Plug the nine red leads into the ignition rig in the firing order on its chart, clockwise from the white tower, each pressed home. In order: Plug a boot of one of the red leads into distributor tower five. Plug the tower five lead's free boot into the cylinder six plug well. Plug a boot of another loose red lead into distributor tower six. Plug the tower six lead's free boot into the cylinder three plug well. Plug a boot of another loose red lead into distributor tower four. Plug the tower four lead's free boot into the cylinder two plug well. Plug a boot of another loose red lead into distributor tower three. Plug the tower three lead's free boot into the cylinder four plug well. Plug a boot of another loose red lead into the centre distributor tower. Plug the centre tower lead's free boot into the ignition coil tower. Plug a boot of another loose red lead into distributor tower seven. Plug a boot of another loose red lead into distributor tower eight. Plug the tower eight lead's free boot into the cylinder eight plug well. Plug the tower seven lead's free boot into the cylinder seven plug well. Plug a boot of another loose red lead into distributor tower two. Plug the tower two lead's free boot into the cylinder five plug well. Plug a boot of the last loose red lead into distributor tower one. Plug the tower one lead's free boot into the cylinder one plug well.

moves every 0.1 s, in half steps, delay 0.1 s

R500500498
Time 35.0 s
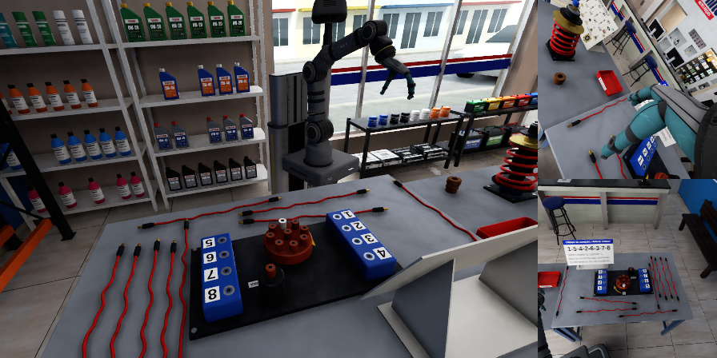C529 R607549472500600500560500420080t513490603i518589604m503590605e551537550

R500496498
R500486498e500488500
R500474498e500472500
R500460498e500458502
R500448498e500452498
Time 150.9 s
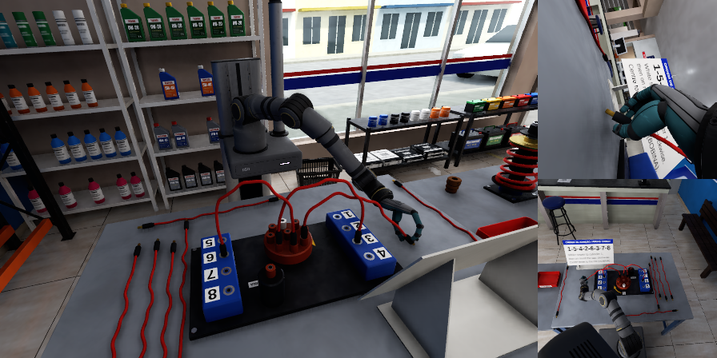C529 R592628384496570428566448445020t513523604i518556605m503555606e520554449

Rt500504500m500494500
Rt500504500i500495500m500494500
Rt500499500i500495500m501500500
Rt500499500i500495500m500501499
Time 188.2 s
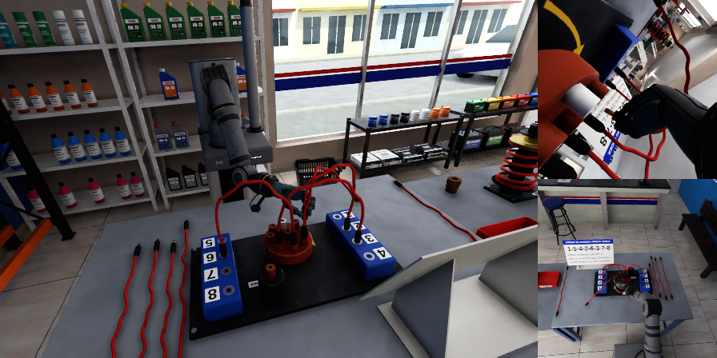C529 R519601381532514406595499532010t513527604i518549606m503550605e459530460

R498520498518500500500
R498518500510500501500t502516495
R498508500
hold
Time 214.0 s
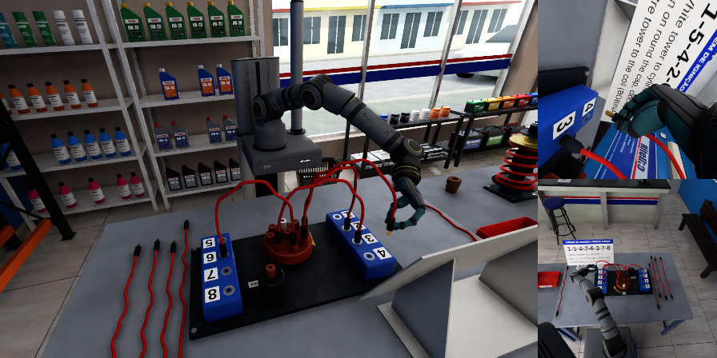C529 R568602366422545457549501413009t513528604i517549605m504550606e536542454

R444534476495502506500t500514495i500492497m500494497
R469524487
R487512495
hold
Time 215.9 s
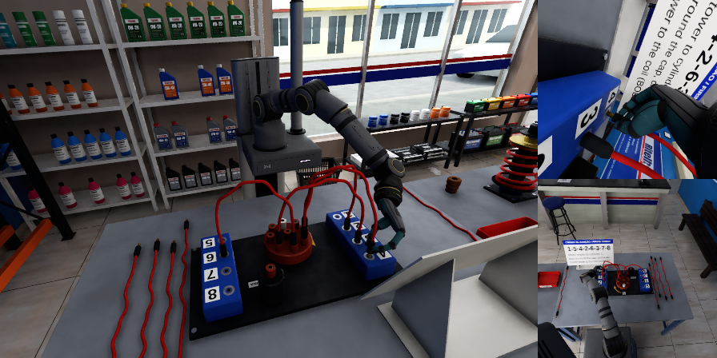C529 R557612361424549458549501413009t513527604i518549605m504550605e532544450

R496510500490500495500m500492496
R496512502485500490500
R496514504479500488500t502521492i499487495m500491496
R494518503479500488500t503524490i499486494m500490495
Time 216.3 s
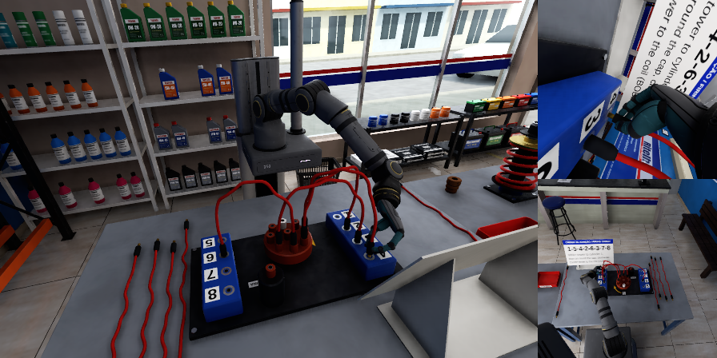C529 R557613361425549455549495413009t512527604i518548605m504550605e532544450

R492518501483500490500t504526488i499485493m500489495
R492518501490500495500
R492522501496500498500t506525489
R494522503i497488494m502486493
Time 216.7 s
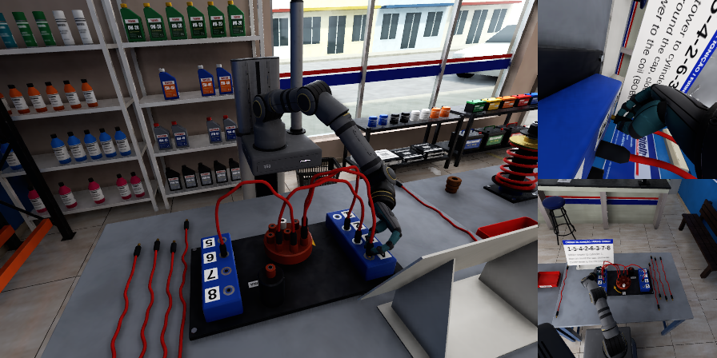C529 R557615361428548450548482414007t510529603i520546604m502552606e534545451

R496520504
R498518502
R500516500506500503500t509523490m500484492
R500516498512500503500
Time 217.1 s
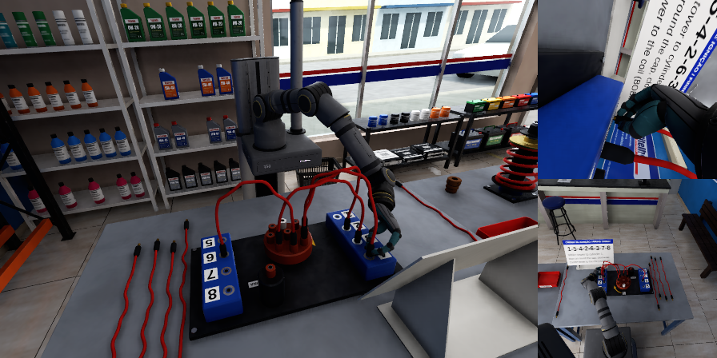C529 R557616362428547449548481415006t508530603i520546604m505553606e534546451

R498514496515500506500t511523490
R496510496515500508500
R496510498511500505500
hold
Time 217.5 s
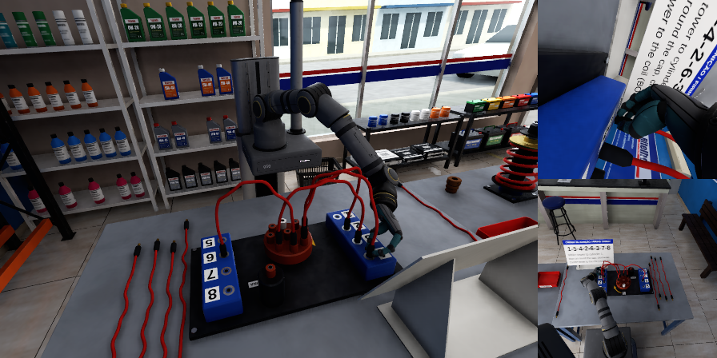C529 R557616361426548452549488413006t510529603i520546604m504552606e534547450

R494510499504500500500t511524489
hold
hold
R496504498511500505500
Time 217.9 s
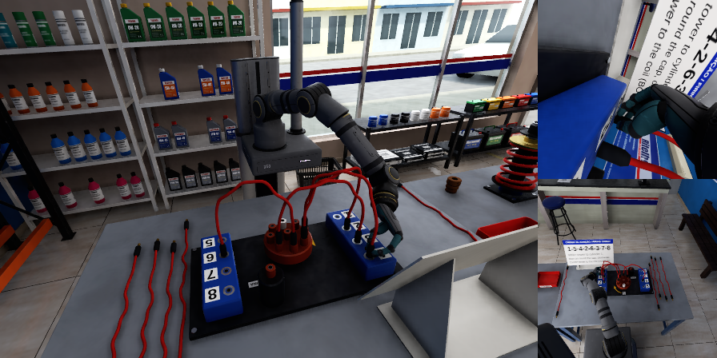C529 R557616361426548453549491413007t511529603i521546604m504551606e534546450

R496498496519500510500t508519493i497489496m500489495
R496498496517500508500t502507498i498497499m500496499
Rt498500500i500501500m500501500
R496500498t498499500m500502500
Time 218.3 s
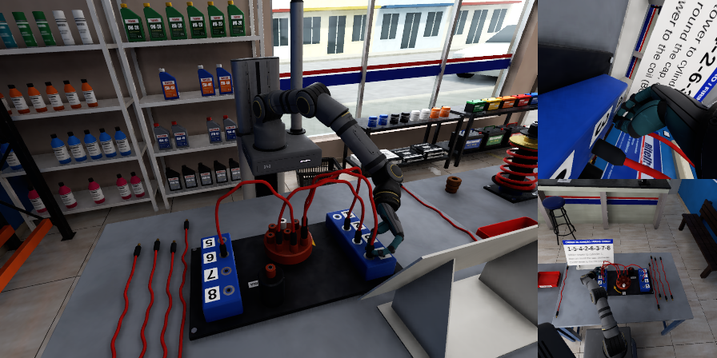C529 R557616361424549457549500413007t513528604i520546604m504551606e533546450

Rt499499499i501501499m500503499
Rt499498500i501502500m500503500
Rt500495500i500506500m500505500
Rt500492500i500512501m500506500
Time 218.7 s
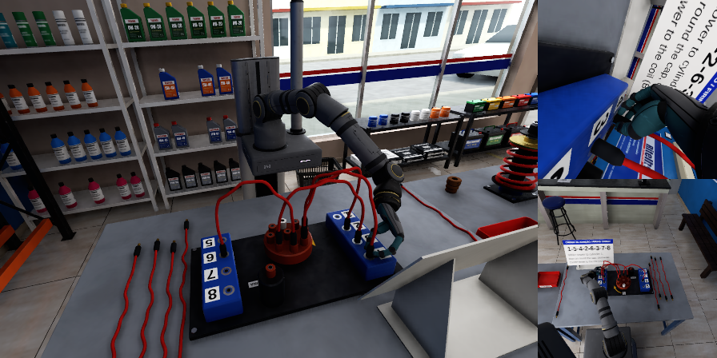C529 R557616361424549458549501413012t512526604i521548604m504554606e533546449

Rt501493500i498513501
Rt501496500
R502498502t501499501i496505501
R517484510i498500501
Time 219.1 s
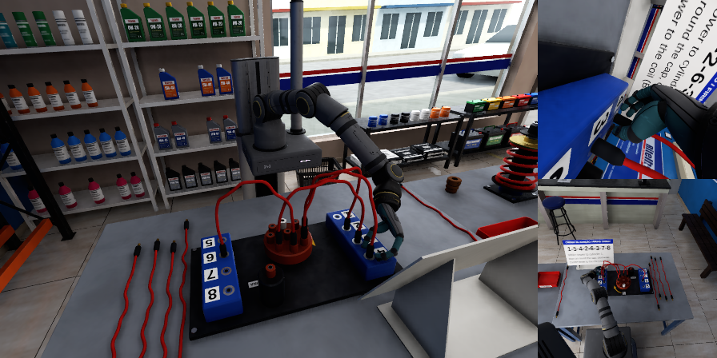C529 R557616361424549458549501413029t512519604i520561605m504559606e533546449

R534468518i499498500
R548450525i500497500
R549440529
R547440527
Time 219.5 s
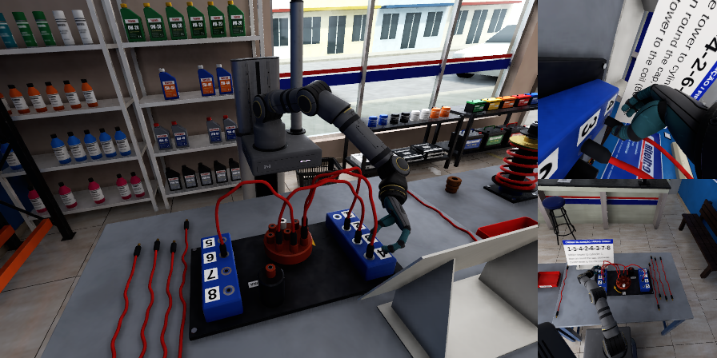C529 R562611364424549458549501413029t512519605i518560605m504560606e534544451

R538448522
R523468513
hold
hold
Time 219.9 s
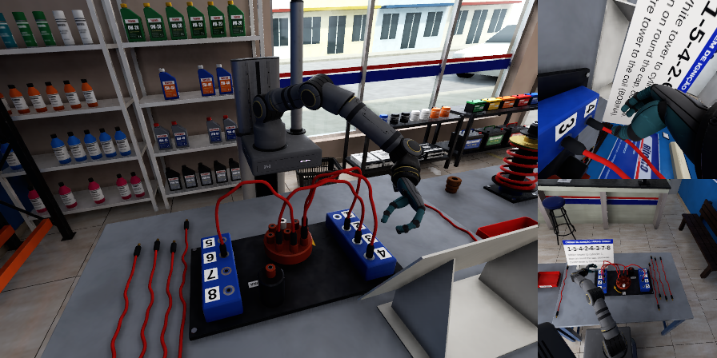C529 R570602368424549458549501413028t512519605i518559606m504560606e536541454

hold
hold
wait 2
R487514493498500504500
R473530487495502508500
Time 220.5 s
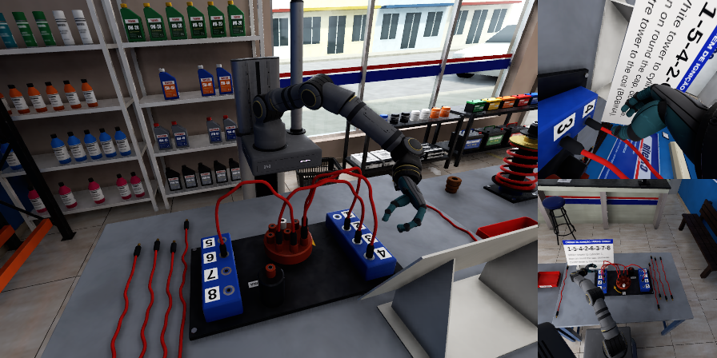C529 R570601368424549458549501413028t512519605i518559606m504560606e536541454

R462544480495502510500
R458546479495502508500
R456544477493500507500
R458542479495500506500
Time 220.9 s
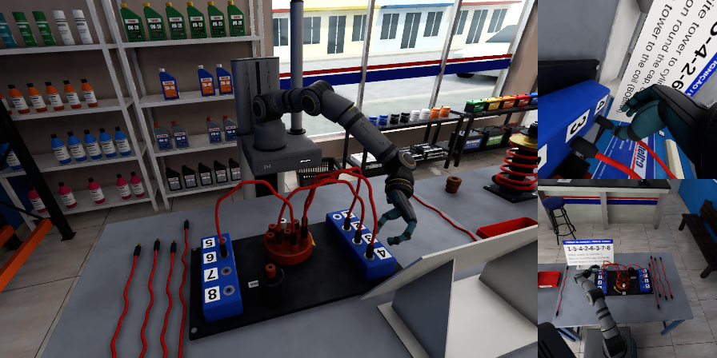C529 R563609364421543457548501412028t512519605i518559606m504560606e536545452

R464532480495500506500
R469522485
R481512490
hold
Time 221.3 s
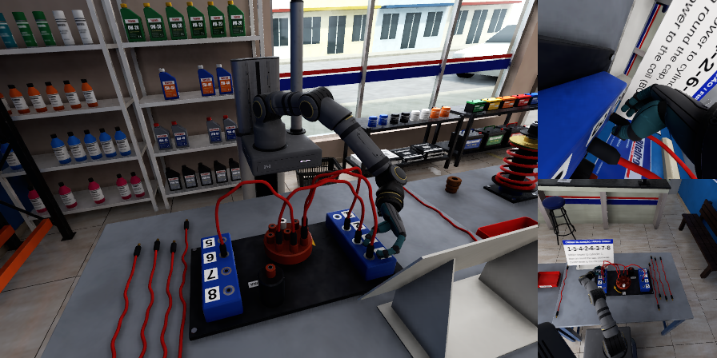C529 R557615361419539456548500412028t512519605i518559606m504560606e535549450

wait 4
R498498502
hold
hold
hold
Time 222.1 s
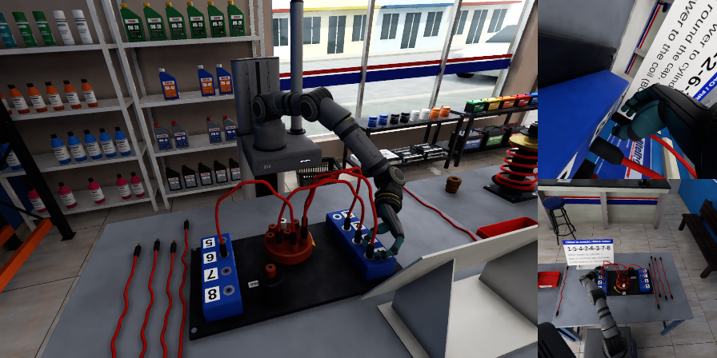C529 R557615361419539456548500412028t512519605i518559606m504560606e535549450

Rt500504500i500496500m500496500
Rt500506500i500494500m500494500
Rt500506500i500494500
Rt500506500i500494500m500494500
Rt500506500i500494500m500494500
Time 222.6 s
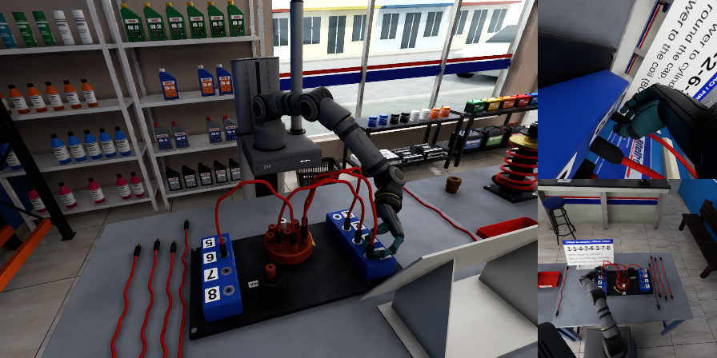C529 R557615361419539456548500412018t513523605i518554606m504555606e535549450

Rt500506500i500494500m500494500
Rt500505499i500496499m500498499
Rt501513495i500491496m500496497
Rt502521491i499486494m500493496
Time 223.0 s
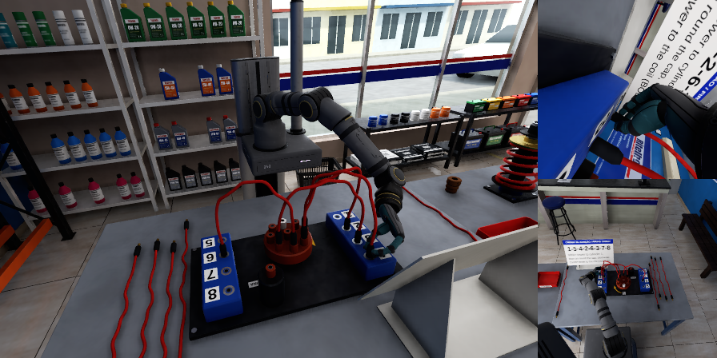C529 R557615361419540456548500412012t513527605i518551606m503551606e535549450

R498500500t503524490i499485494m500492496
Ri499485494m500491496
hold
Rm501491496
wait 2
R496500502487500491500t503527488i498482492m501490496
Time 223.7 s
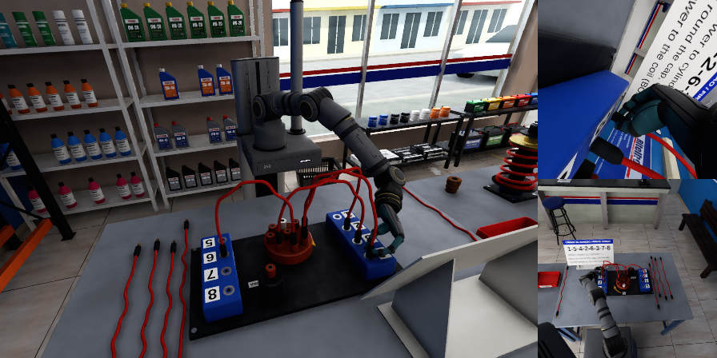C529 R557615361419540456548500412009t513528605i519550605m503551605e535550450

R492500503476500483500t503527487
R492502503475500485500m500489495
R492504503483500490500
R492508501490500495500
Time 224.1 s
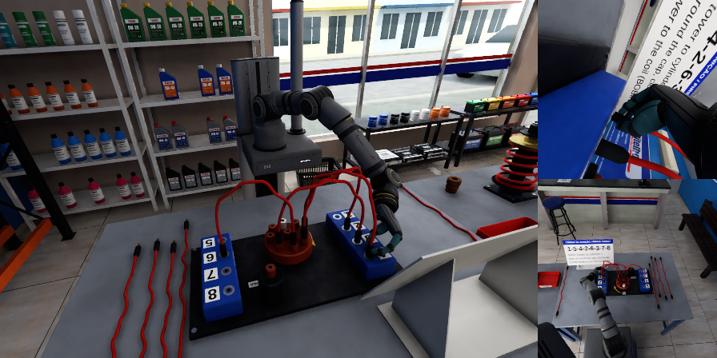C529 R556615361422540451547487413009t512529604i519550605m504552606e536549451

R492512501494500497500t505526488m501487494
R492516501
R494518503
R496518504
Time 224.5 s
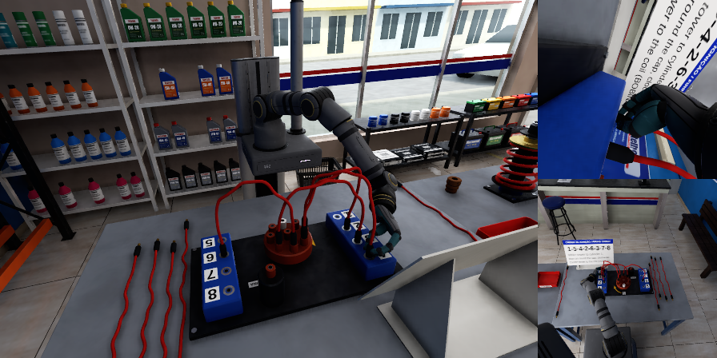C529 R556616361423539449547481414009t510530604i519550605m504553606e536549451

R498516502t508525488i498481491m500486493
R500516500506500501500
R498514498510500503500
R496510498513500505500
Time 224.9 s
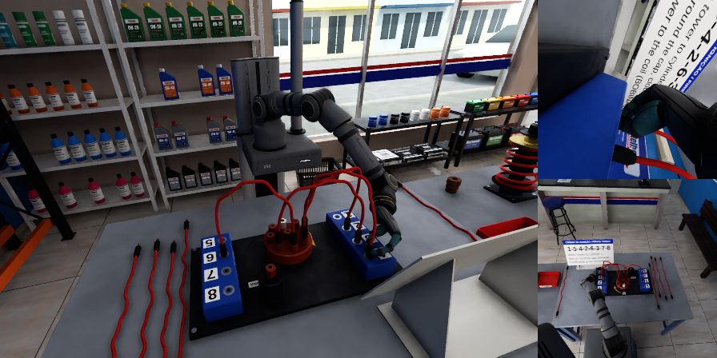C529 R557617361423539449547481414009t508530603i514550605m503553606e537550451

R494508497515500508500t511526489i503482493
R494508497
hold
R494508497504502500500
